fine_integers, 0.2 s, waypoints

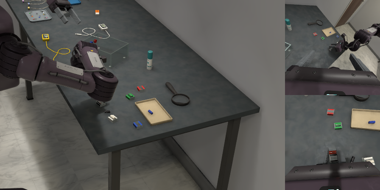R 511 -69 59, 57 2 -82, 2 -100 0, 23. L 484 158 309, 20 -78 -60, -77 -50 39, 110. Camera -399 -1550 1172, 51 67 -54, 81 -58 4
51135,-6941,5930,-29857,-325,-9416,2318,48401,15802,30876,21230,-9099,7127,11000

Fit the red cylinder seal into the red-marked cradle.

55421,-6672,7326,-29963,561,-9860,1828,48437,15821,30857,21233,-9105,7132,11000
